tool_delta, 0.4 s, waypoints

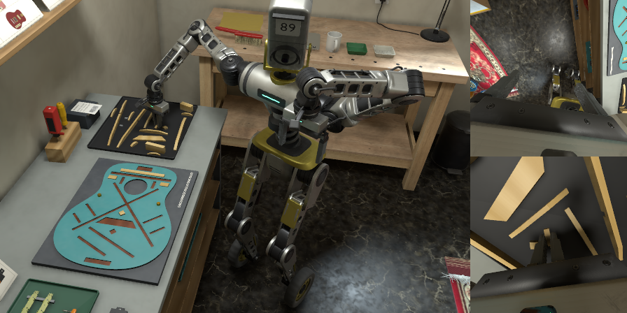R -314 1158 1624, 0 100 0, -83 0 56, 9. L 200 756 956, 0 100 0, -76 0 64, 110. Base. Camera 1181, 2 64 77, 100 -3 0

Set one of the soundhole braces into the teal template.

R502499481500500500491
